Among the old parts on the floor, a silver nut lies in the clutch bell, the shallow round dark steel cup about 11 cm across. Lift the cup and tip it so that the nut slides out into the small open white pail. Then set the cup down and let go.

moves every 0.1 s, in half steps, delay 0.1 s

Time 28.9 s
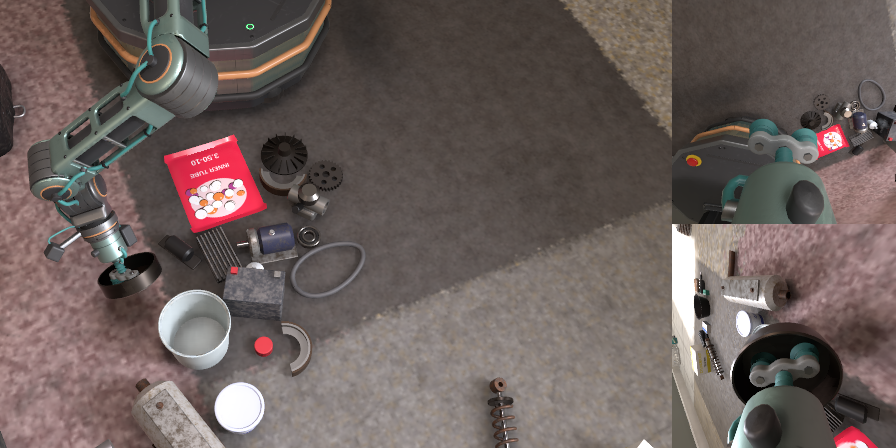C561 R426785375534579449421554530000e456695417 L546726510500600499465499406040e541632574

R465544518533500523500
R475564510533500523500
R487584503533500523500
R495592497533500523500
R497596495533498523500
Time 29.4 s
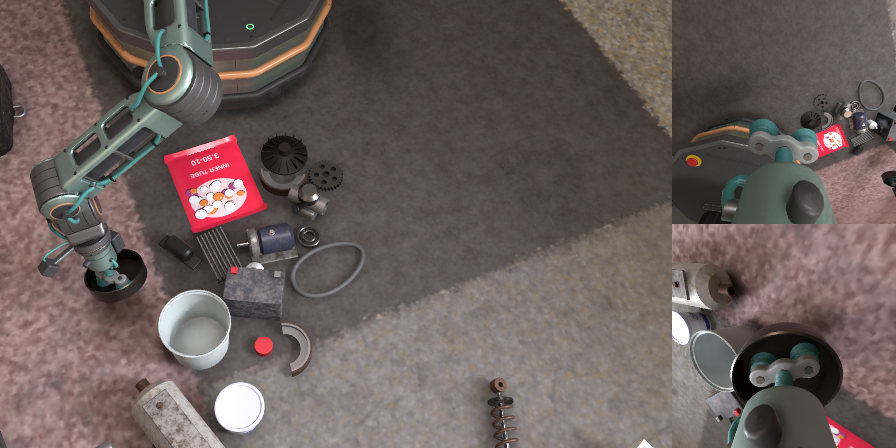C561 R418802380515596478413523543000e457705419 L546726510500600499465499406040e541632574

R497596495532498521500
R497586495525500517500
R497574497515500512500
R498554500507500506500
R498538500
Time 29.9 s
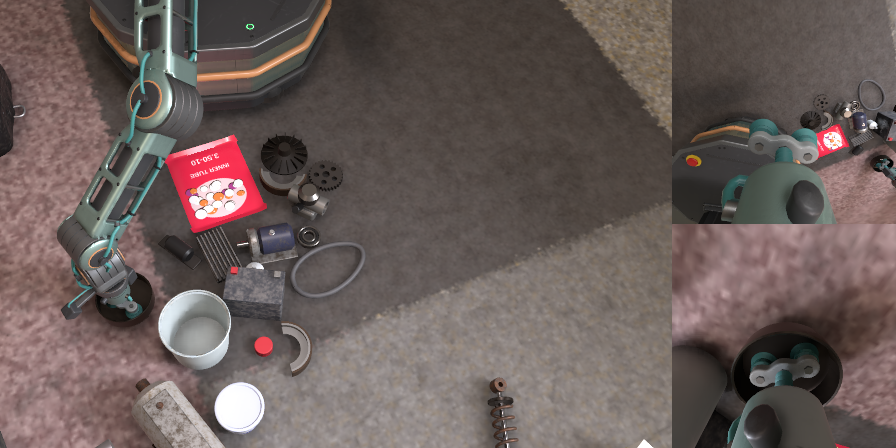C561 R417824378501600499411501545000e447720423 L546726510500600499465499406040e541632574

R500522498
R499512498
hold
R500502500
hold
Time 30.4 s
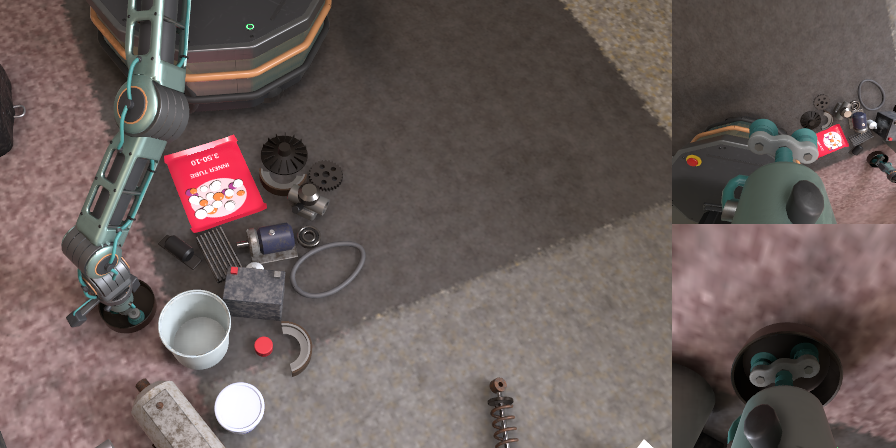C561 R417830378499600500411499545000e441725425 L546725510500600499465499406040e541632574

hold
R500506500500500498530
hold
hold
hold
hold
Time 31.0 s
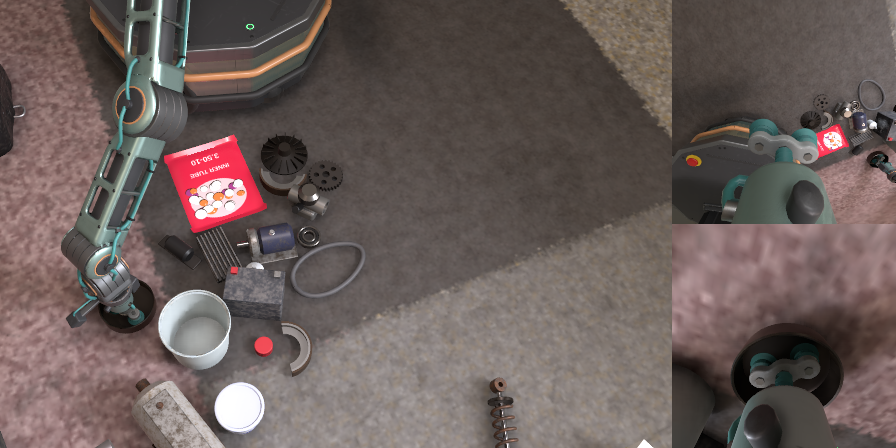C561 R417831378500600500411500545040e440726425 L546726510500600499465500406040e541632574

hold
R500496502
R500488500
R502472500
R502450499e543464484
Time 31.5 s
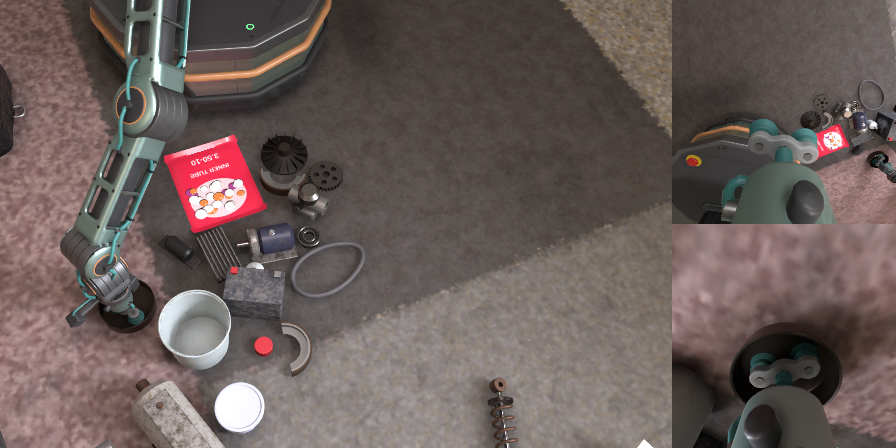C561 R417829378500600500411500545040e443723424 L546726510500600499465499406040e541632574

R502426499
R503410497
R508400492500498500500
R514398487
R519398482e541436492
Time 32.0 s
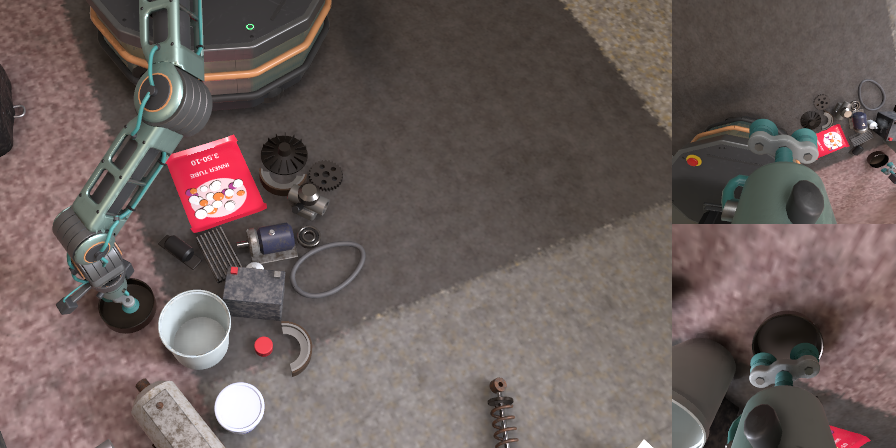C561 R418810378500600500411500545040e454710420 L546726510500600499465500406040e541632574

R522398477e534440494
R525402473500500500500e530440497
R527406474e525444498
R522420477
R517444484
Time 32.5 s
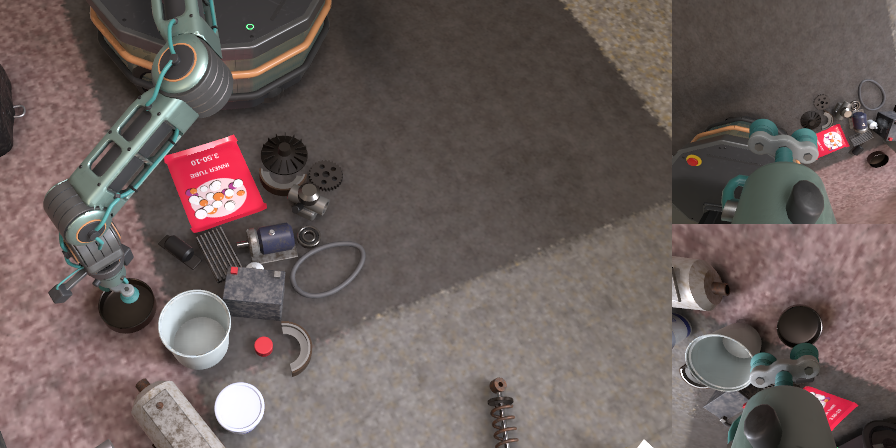C561 R423785372500600499411500545040e463694418 L546726510500600499465499406040e541632574

R509468490e500472498
Re498484500
hold
R502500500
hold
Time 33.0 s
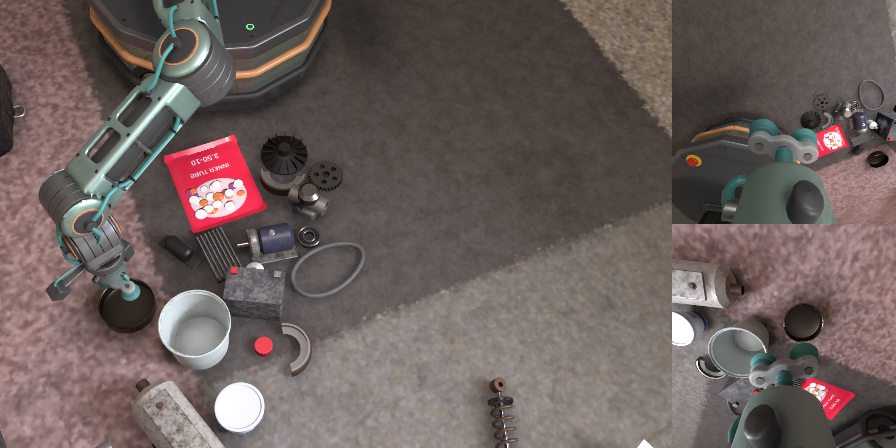C561 R425777370500600500411500545040e464688418 L546726510500600499465499406040e541632574

hold
hold
hold
hold
hold
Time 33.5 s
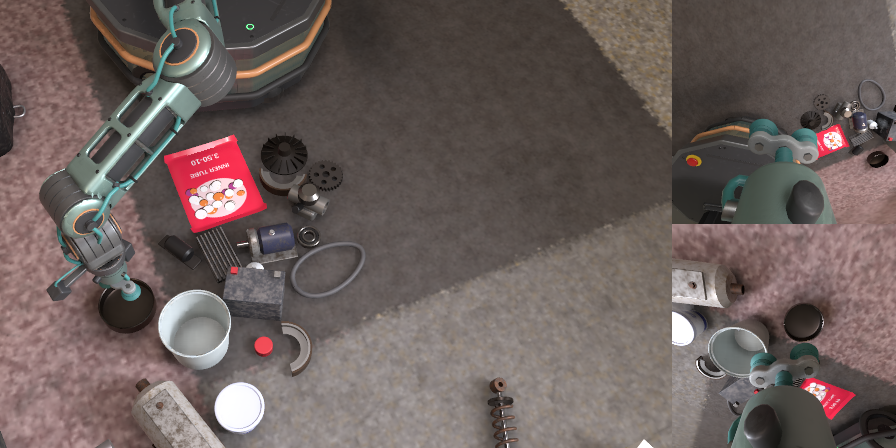C561 R425777370500600500411500545040e464688418 L546726510500600499465499406040e541632574

hold
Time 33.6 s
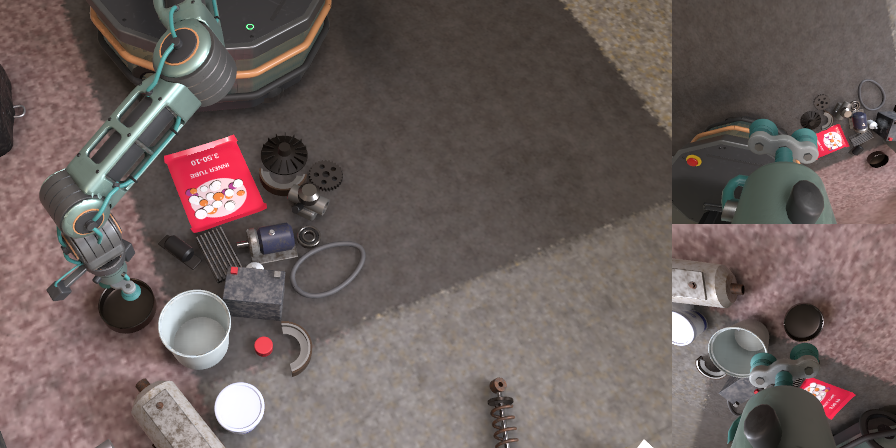C561 R425777370500600500411500545040e464688418 L546726510500600499465499406040e541632574

hold
hold
hold
hold
hold
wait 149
done
